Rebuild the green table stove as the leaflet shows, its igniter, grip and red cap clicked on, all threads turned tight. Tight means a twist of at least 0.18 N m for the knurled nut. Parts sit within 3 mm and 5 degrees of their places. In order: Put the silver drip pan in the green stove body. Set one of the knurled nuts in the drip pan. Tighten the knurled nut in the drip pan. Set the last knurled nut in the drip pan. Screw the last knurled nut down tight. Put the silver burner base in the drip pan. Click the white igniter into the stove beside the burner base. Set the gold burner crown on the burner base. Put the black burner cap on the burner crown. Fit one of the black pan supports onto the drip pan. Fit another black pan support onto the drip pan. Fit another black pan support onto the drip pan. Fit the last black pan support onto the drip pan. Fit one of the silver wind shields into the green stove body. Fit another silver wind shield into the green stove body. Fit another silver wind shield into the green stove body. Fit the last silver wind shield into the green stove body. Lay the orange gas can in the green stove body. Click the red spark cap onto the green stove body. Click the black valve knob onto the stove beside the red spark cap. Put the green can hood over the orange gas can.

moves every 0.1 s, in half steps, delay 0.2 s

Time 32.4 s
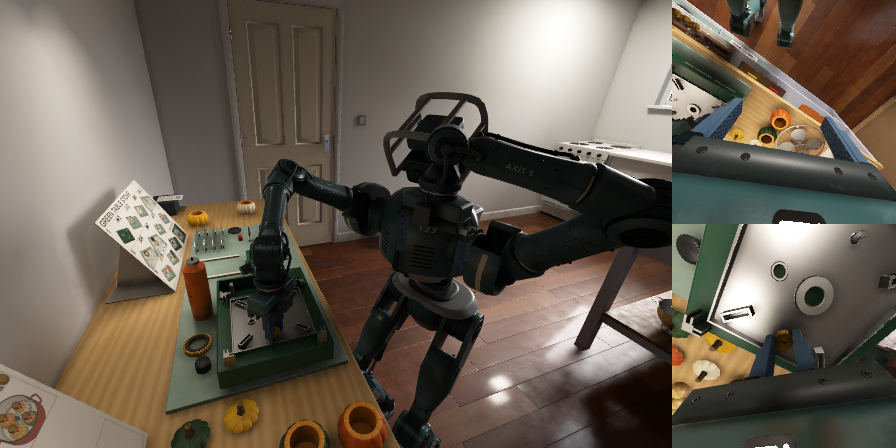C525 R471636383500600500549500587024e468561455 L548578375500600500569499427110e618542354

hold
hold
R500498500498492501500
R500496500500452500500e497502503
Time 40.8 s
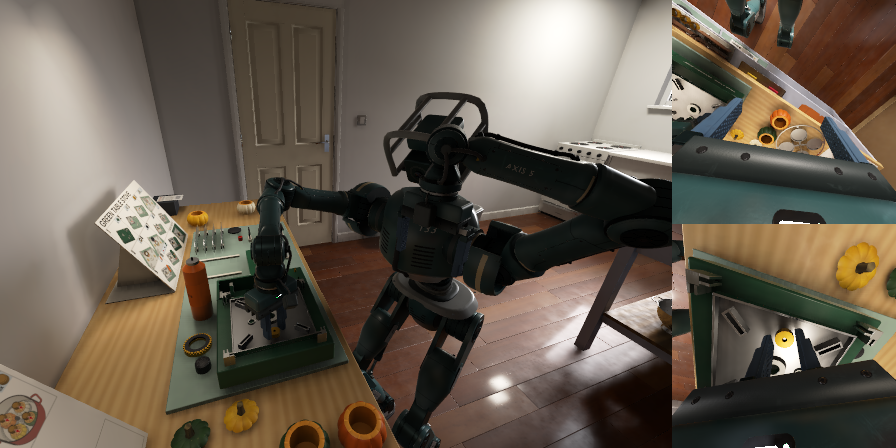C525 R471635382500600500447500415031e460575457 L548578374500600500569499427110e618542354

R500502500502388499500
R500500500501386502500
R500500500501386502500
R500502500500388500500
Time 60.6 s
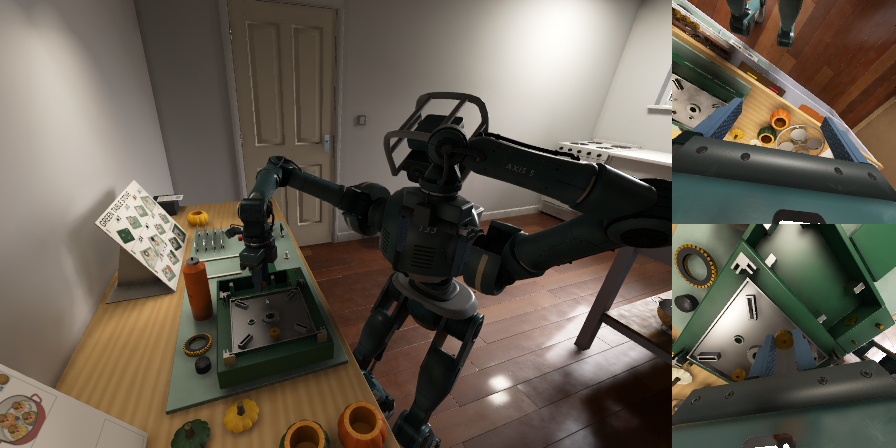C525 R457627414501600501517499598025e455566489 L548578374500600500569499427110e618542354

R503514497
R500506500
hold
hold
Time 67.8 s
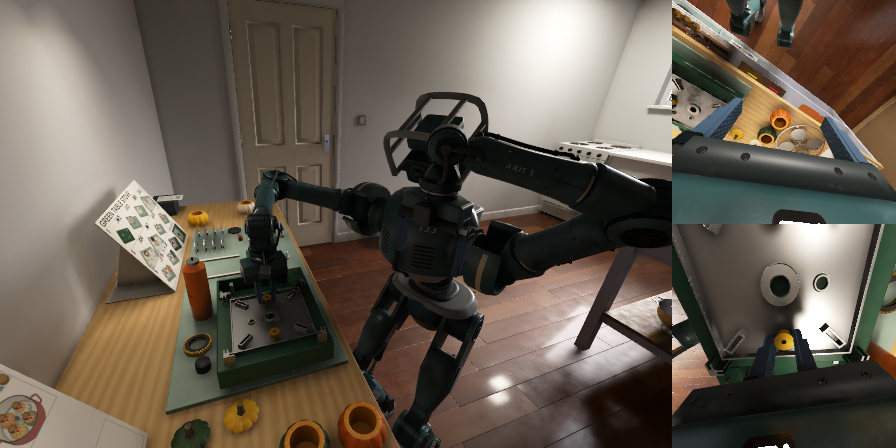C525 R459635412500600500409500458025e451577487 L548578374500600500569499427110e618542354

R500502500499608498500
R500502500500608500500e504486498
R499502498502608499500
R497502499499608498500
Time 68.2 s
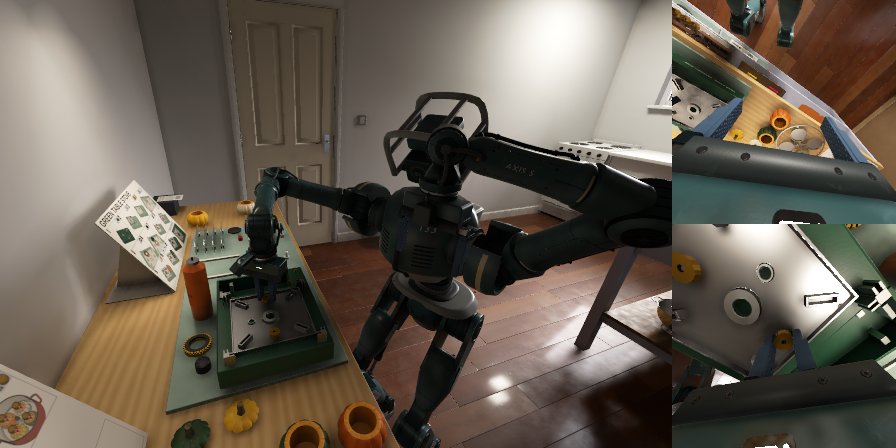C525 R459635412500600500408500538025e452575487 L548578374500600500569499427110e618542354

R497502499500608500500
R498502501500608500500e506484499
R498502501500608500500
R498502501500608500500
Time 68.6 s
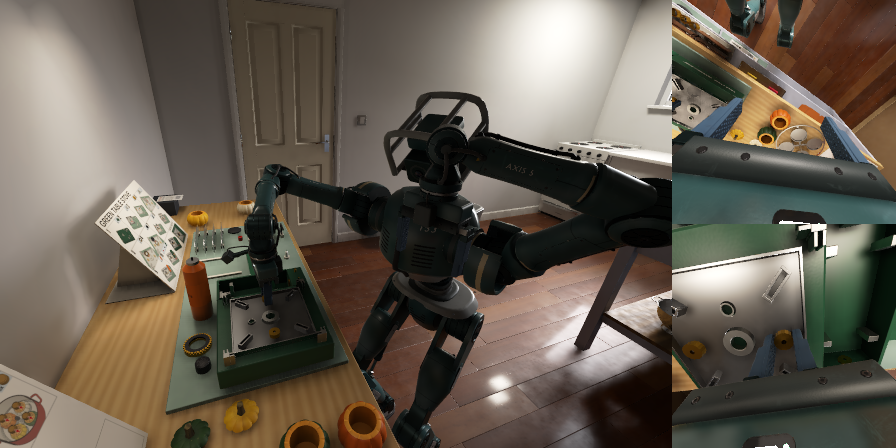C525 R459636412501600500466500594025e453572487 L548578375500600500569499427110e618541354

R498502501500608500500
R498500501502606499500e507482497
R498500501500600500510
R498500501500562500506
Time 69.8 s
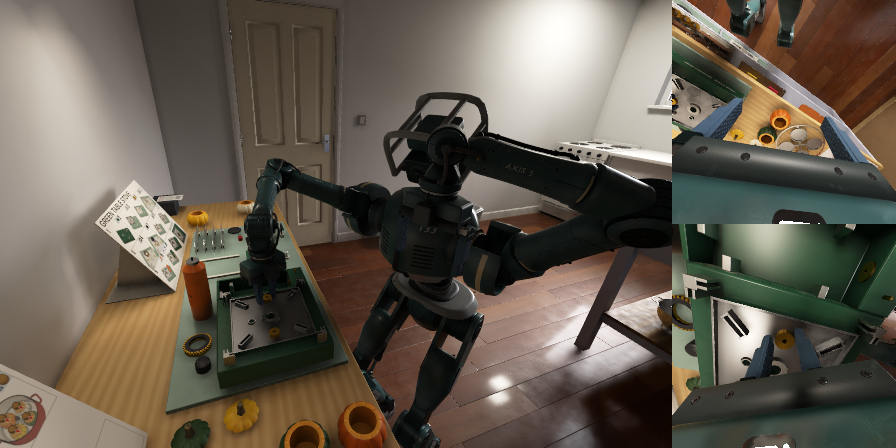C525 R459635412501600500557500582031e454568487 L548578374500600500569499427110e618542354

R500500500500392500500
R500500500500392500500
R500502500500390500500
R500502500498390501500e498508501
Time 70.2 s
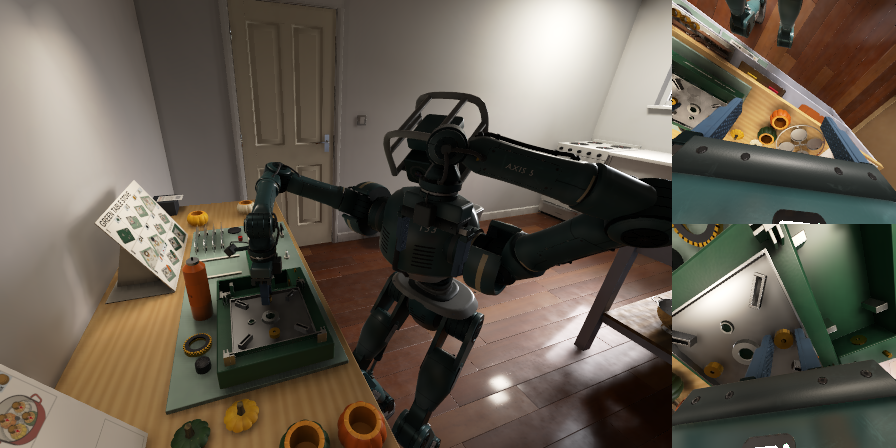C525 R459635412501600500479500598031e453571487 L548578374500600500569499427110e618542354

R500500500498392501500
R500498500500392500500
R500500500500392500500
R500500500500392500500
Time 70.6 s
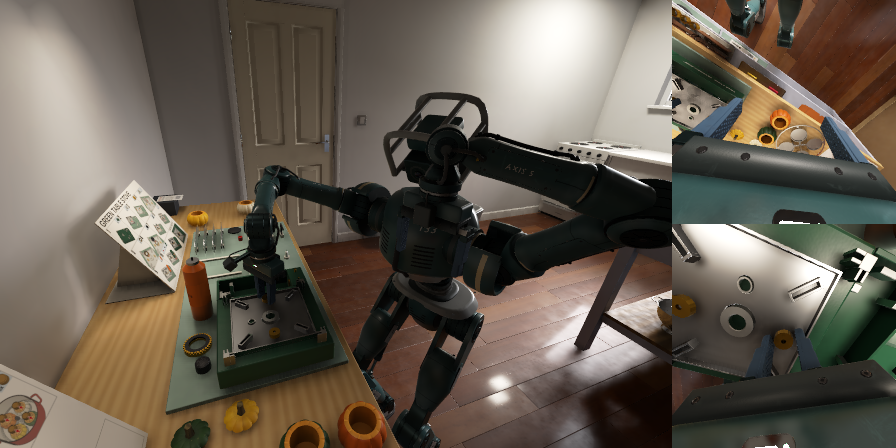C525 R459635412501600500413501550031e452574487 L548578374500600500569499427110e618542354

R500500500500392500500e498506501
R500502500498392501500
R500500500498392501500
R500500500500390500500
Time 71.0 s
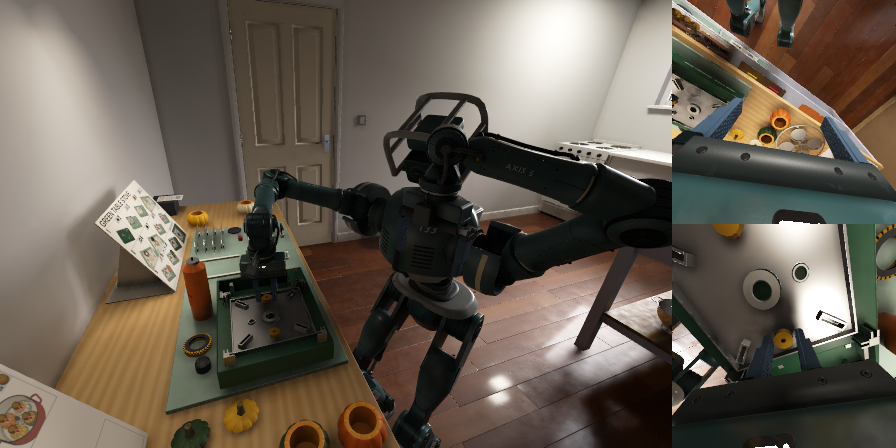C525 R459635412501600501405501470031e451576487 L548578374500600500569499427110e618542354

R500500500500392500500e498506501
R500502500500392500500
R500500500500392500500
R500500500500392500500
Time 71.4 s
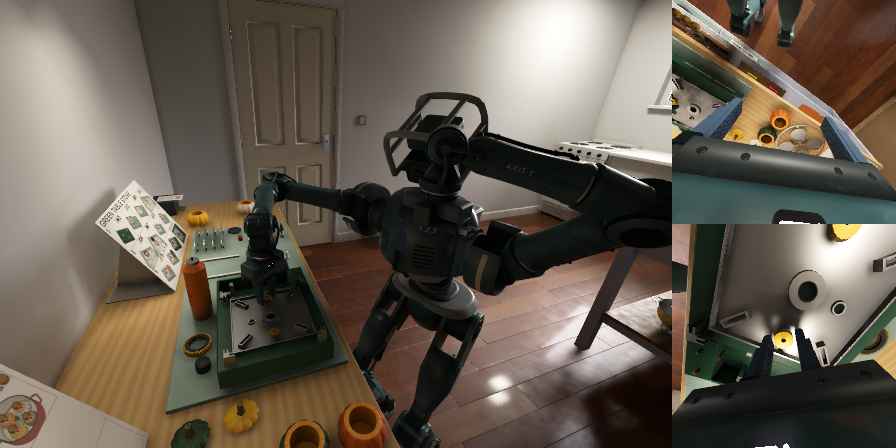C525 R459635412501600500449500414031e451579487 L548578374500600500569499427110e618542354

R500500500500390500500e499504498
R500500500500390500500
R500500500500392500500
R500504500500392500500
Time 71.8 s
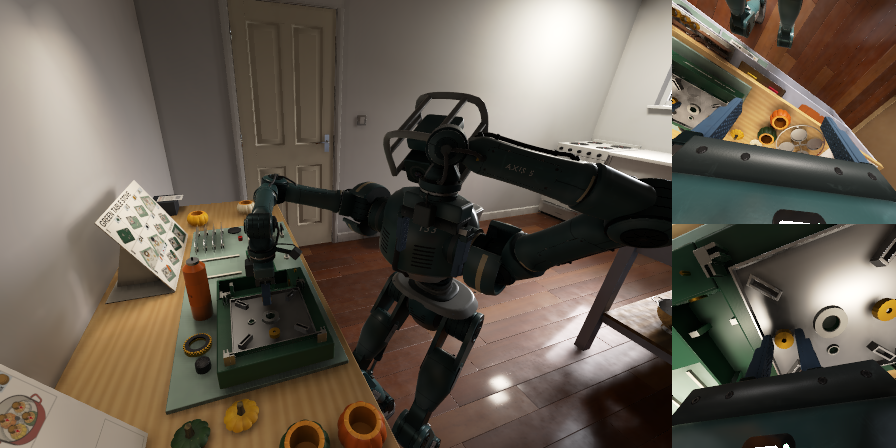C525 R459635412501600500539500408031e450581487 L548578374500600500569499427110e618542354

R500506500500400500469
R500504500500436500500e500500500
hold
hold
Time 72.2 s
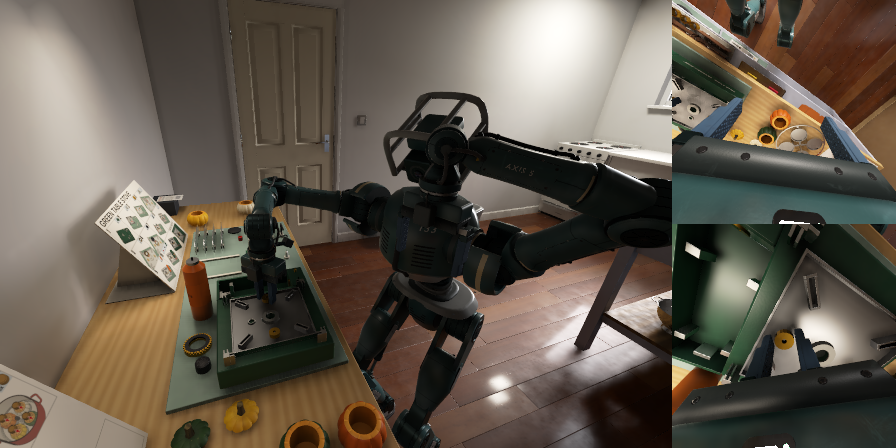C525 R459635412501600500593499464026e450583487 L548578374500600500569499427110e618542354

hold
hold
R498502501500546500500
R498502501500592500500
R498502501500608500500
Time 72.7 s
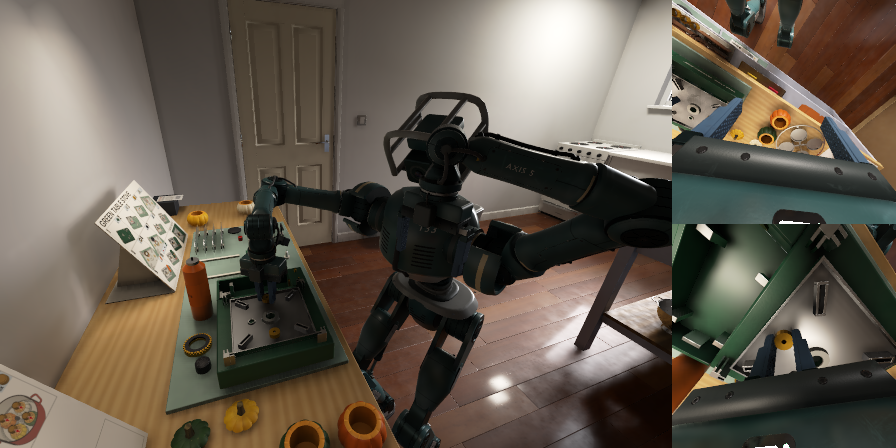C525 R459635412501600500596499474023e450583487 L548578374500600500569499427110e618542354

R500502500500608500500e503488501
R500502500500608500500
R500502500500610500500
R500502500502610499500
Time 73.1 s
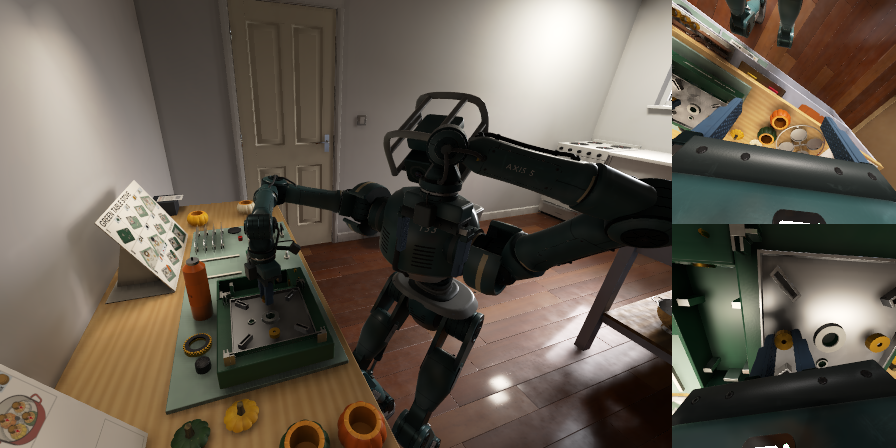C525 R459635412501600500552499415023e450581487 L548578374500600500569499427110e618542354

R500502500502608499500
R500502500500608500500e503486501
R500502500500610500500
R500502500502610499500
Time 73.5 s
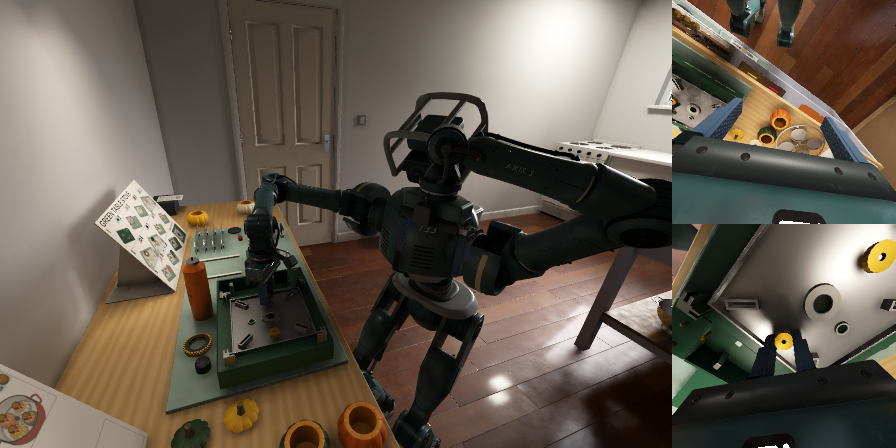C525 R459635412501600500472500404023e451580487 L548578375500600500569499427110e618542354

R500502500502608499500
R500502500500608500500e504488498
R500502500500608500500
R500502500502608499500
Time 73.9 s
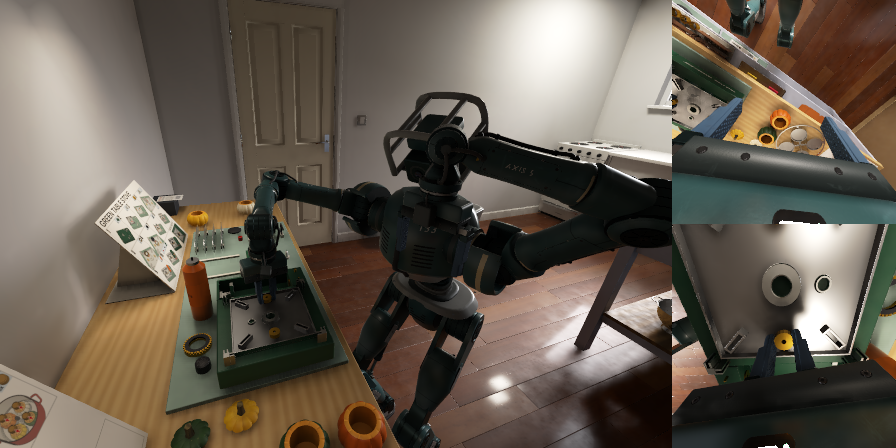C525 R459635412501600500410501456023e451578487 L548578375500600500569499427110e618542354

R500502500502610499500
R500502500500610500500e504486498
R500502500500608500500
R500502500500608500500
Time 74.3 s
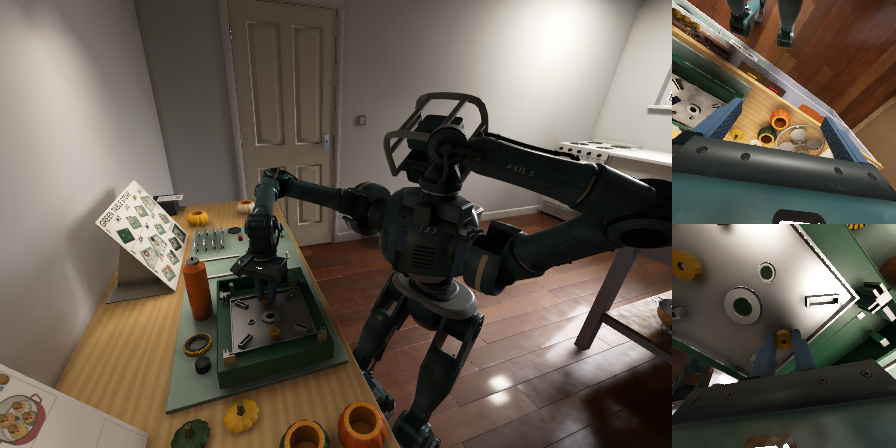C525 R459636412500600500407500537023e452575487 L548578374500600500569499427110e618542354

R498502501500608500500
R498502501499608498500e505484498
R498502501499608498500
R498502501500608500500
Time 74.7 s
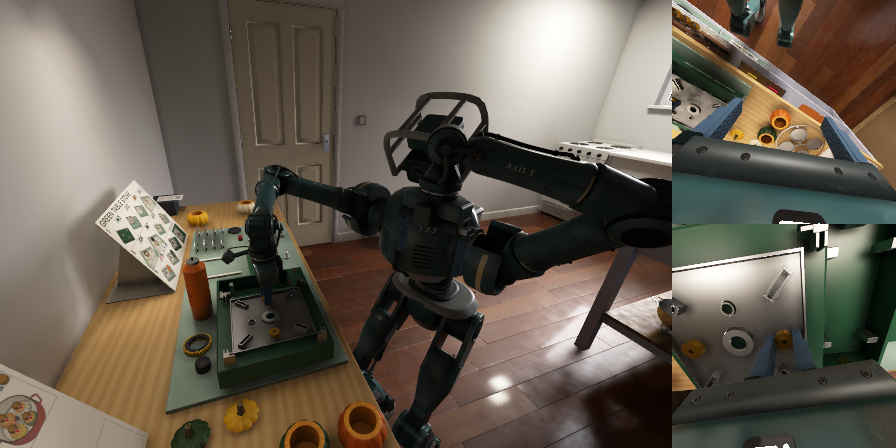C525 R459636412500600500464500593023e452573487 L548578374500600500569499427110e618542354

R498502501500610500500
R498502501500610500500
R498502501500602500510e507482497
R498502501500562500507
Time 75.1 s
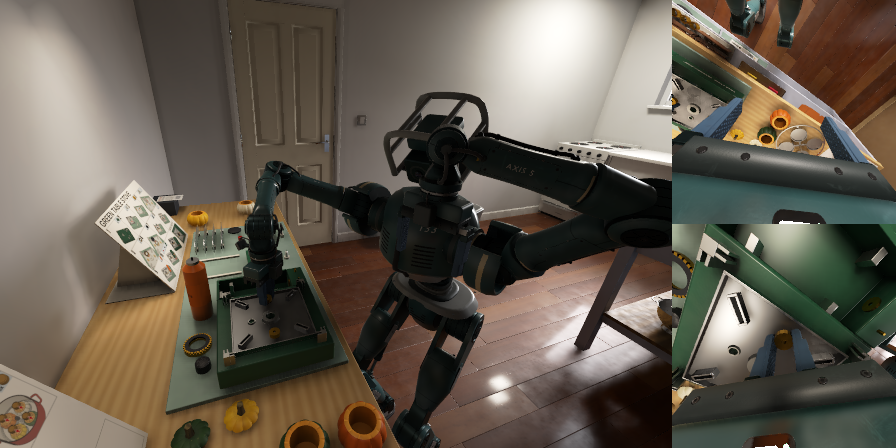C525 R459636412500600500545500589023e454570487 L548578374500600500569499427110e618542354

R499498498500520500500
hold
R500498500500492500500
R500496500500454500500
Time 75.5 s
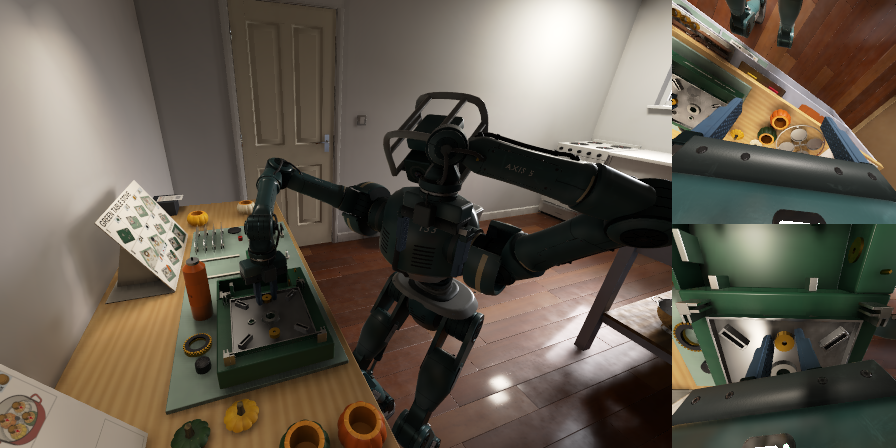C525 R459636412500600500582499558030e455567486 L548578374500600500569499427110e618542354

R500494500500412500500
R500496500500394500500
R500498500500392500500
R500500500500392500500e496510502
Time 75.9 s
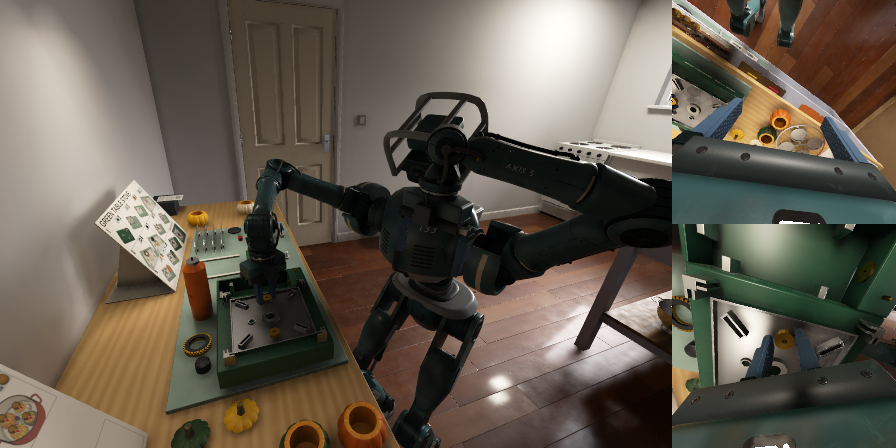C525 R459635412500600500557499582030e454569487 L548578374500600500569499427110e618542354

R500500500500392500500
R500500500500392500500
R500502500500392500500
R500500500500390500500
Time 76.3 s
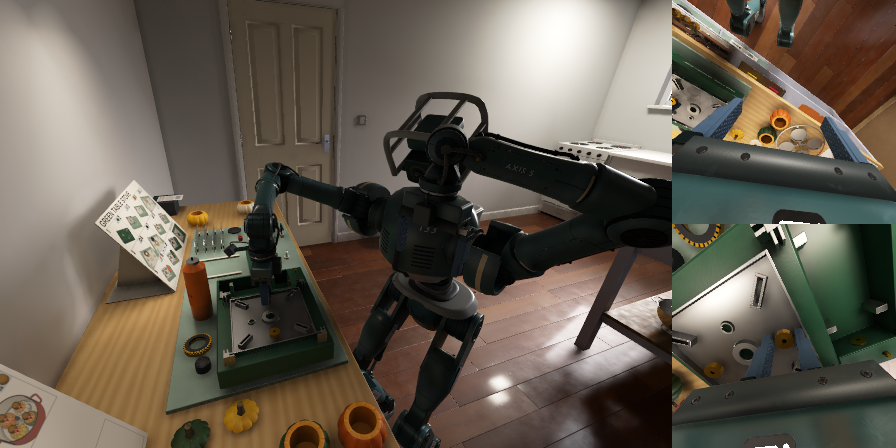C525 R459635412501600501478500598030e453571487 L548578374500600500569499427110e618542354

R500500500500390500500e497508503
R500500500497392499500
R500502500500392500500
R500502500500392500500
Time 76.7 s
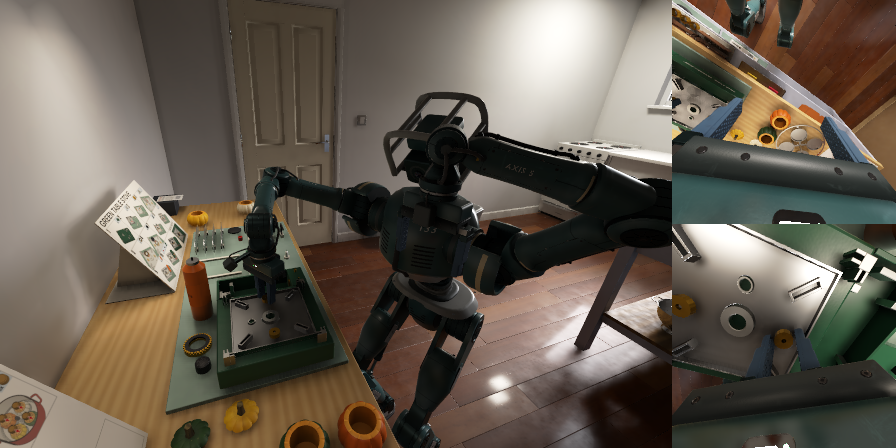C525 R459635412501600500413500549030e452575487 L548578374500600500569499427110e618542354

R500500500500392500500e498506501
R500500500500392500500
R500498500500392500500
R500500500500390500500
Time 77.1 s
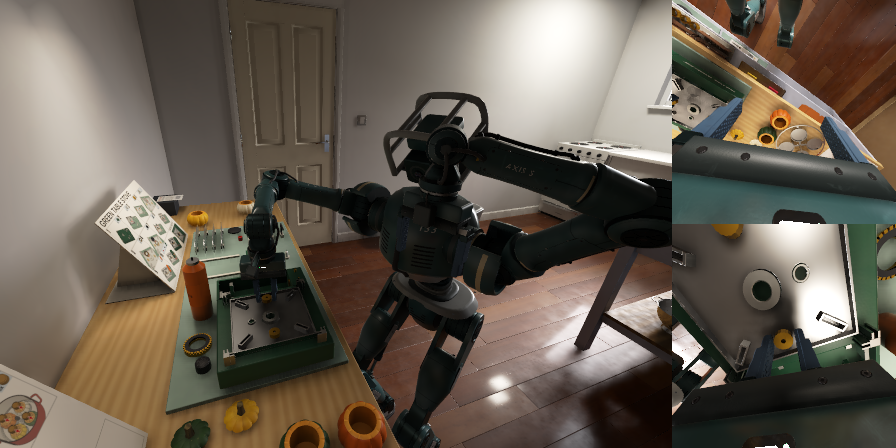C525 R459635412501600500405501469030e451577487 L548578374500600500569499427110e618542354

R500500500500392500500e499504503
R500500500500392500500
R500500500500392500500
R500500500499392498500
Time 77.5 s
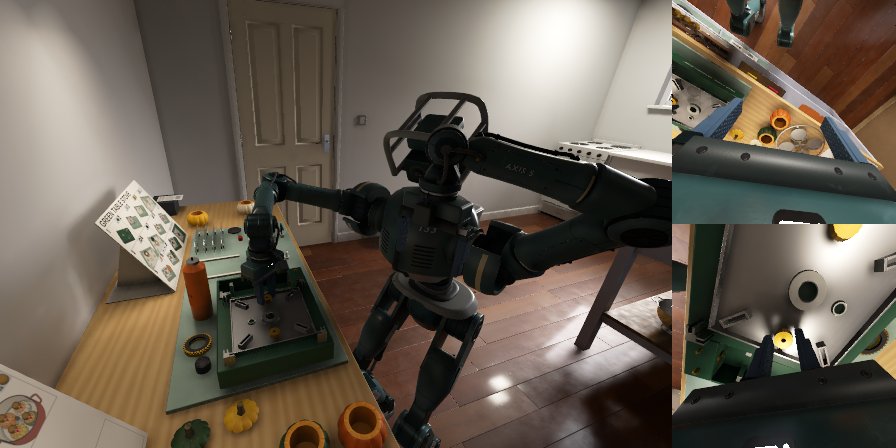C525 R459635412501600500450501414030e451579487 L548578374500600500569499427110e618542354

R500500500500392500500
R500500500500392500500e499504498
R501502502500390500500
R500504500500390500500
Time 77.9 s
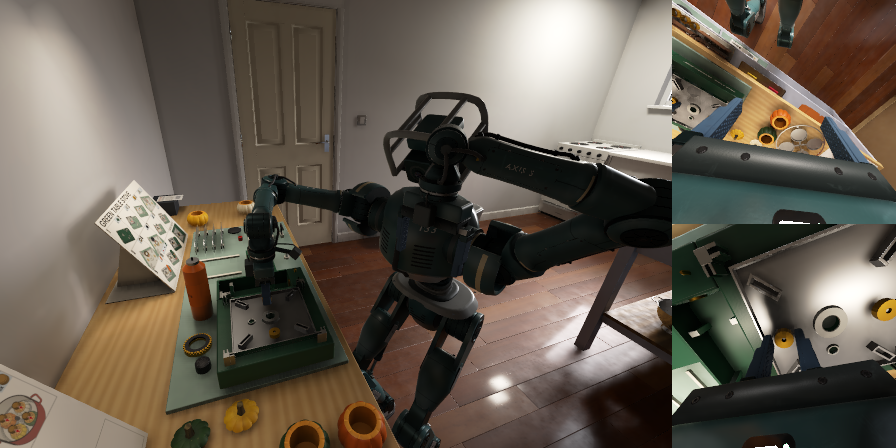C525 R459635412501600500539500408030e450581487 L548578374500600500569499427110e618542354

R500506500500400500470
R500504500500438500500
R498502501500478500500
hold
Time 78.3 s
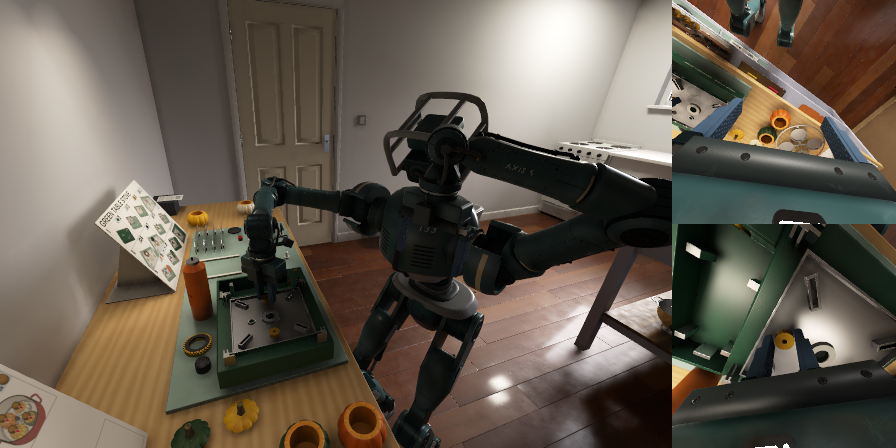C525 R459635412501600500594499465026e450583487 L548578374500600500569499427110e618542354

hold
hold
R500502500500548500500e502490499
R500502500500594500500
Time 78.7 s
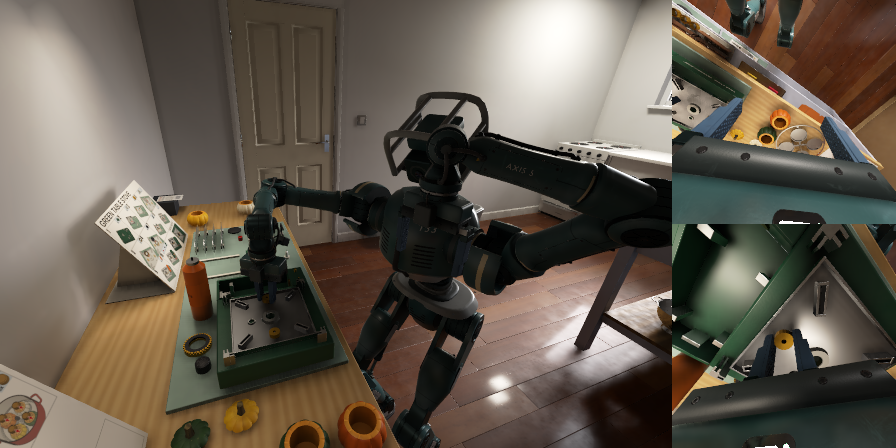C525 R459635412501600500597499474025e450584487 L548578374500600500569500427110e618542354

R498502501500608500500
R498502501500608500500
R498502501500608500500e503488501
R500502500500608500500
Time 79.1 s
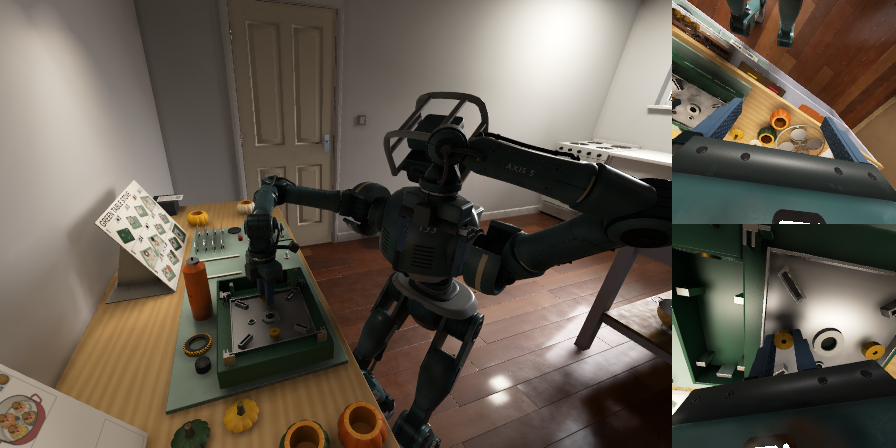C525 R459635412501600500561500420025e450582487 L548578374500600500569500427110e618542354

R500502500502610499500
R500502500502610499500
R500502500500608500500
R500502500500608500500e503486501
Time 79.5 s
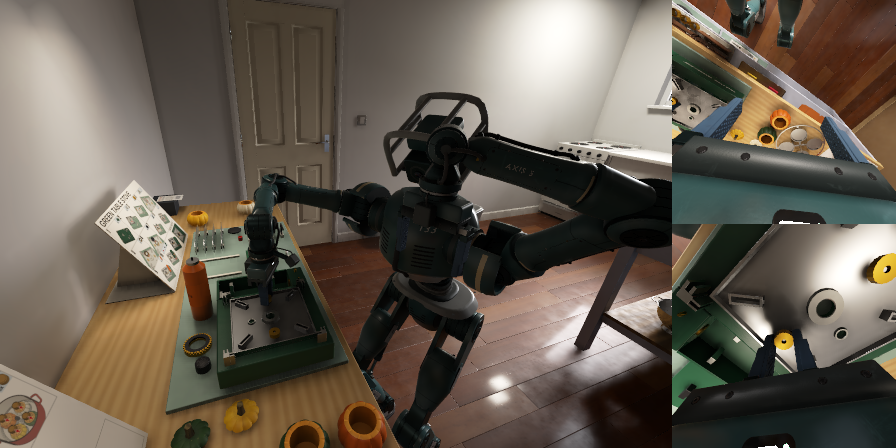C525 R459635412501600500482500402025e451580487 L548578375500600500569499427110e618542354

R500502500500608500500
R500502500500610500500
R500502500502610499500
R500502500502608499500e504488498
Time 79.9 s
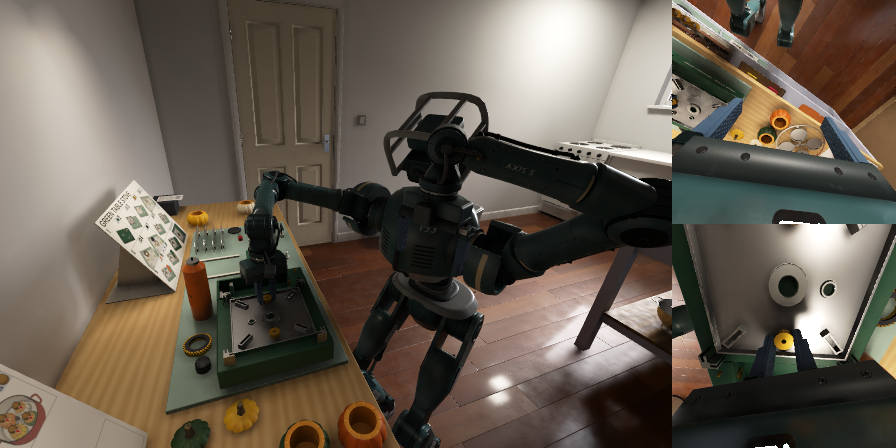C525 R459635412501600500422500438025e451578487 L548578375500600500569499427110e618542354

R500502500500608500500
R500502500500608500500
R500502500500608500500
R500502500500608500500e504486498
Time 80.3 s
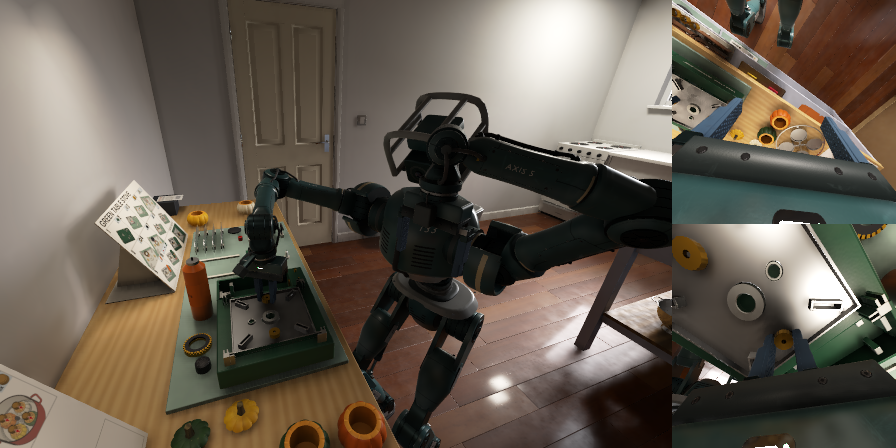C525 R459636412500600500404500527025e452576487 L548578374500600500569500427110e618542354

R500502500500608500500
R498502501500610500500
R498502501500608500500
R498502501499608498500e505484498
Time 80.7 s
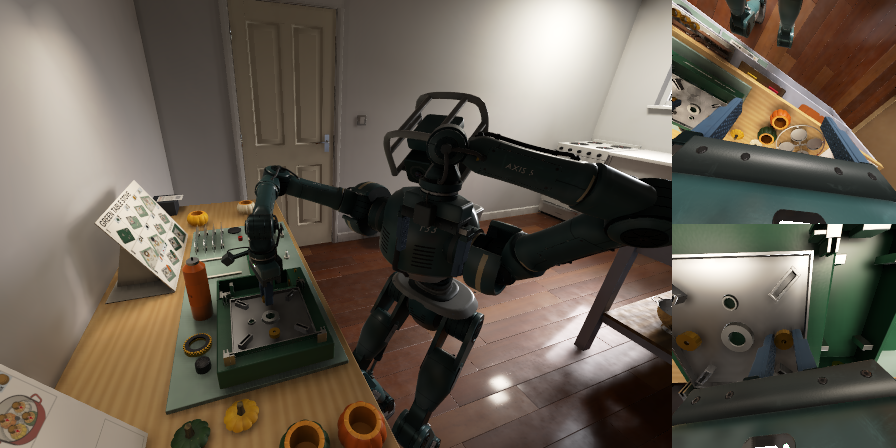C525 R459636412500600500455500589025e452574487 L548578374500600500569499427110e618542354

R500502500499610498500
R498502501500610500500
R498502501500608500500
R498502501500600500510
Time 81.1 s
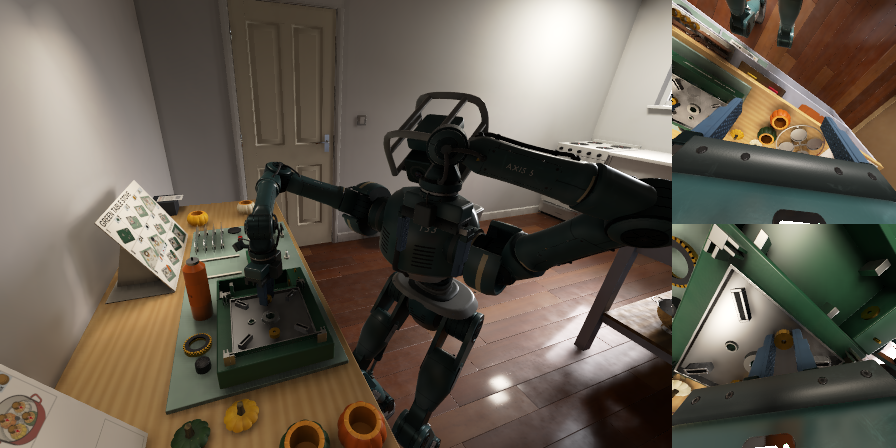C525 R459636412501600500536500593025e453571487 L548578374500600500569499427110e618542354

R498502501500562500506
R499500498500514500500
R501494497500456500500e501498497
R502492499500412500500
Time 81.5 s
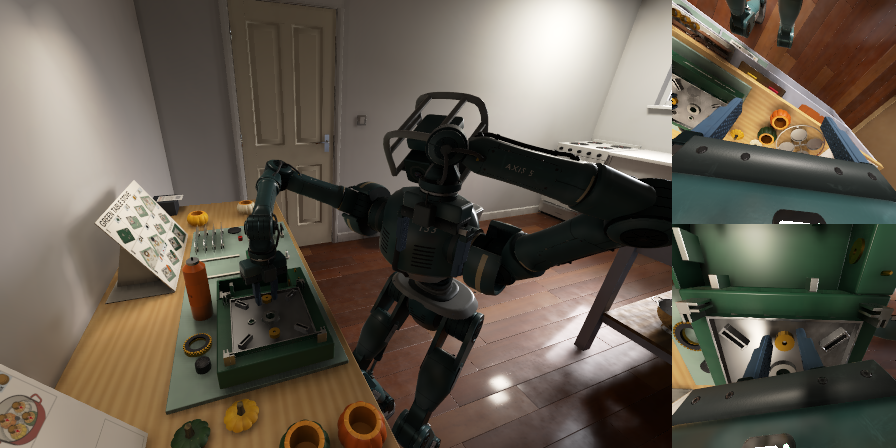C525 R459636412500600500581500558031e454569487 L548578374500600500569499427110e618542354

R500494500500394500500
R500500500500392500500
R500500500500392500500
R501500502500392500500e496510502
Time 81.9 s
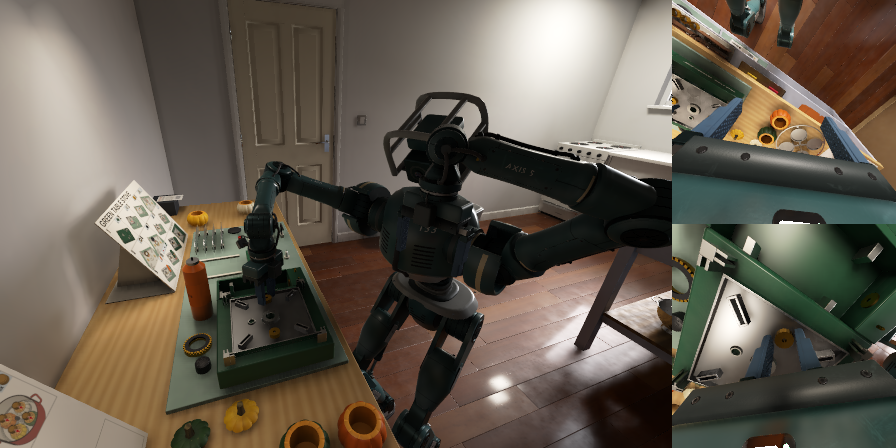C525 R459635412501600500539499592031e453570487 L548578374500600500569499427110e618542354

R500500500498392501500
R500500500500390500500
R500500500500392500500
R500500500500392500500e498508501
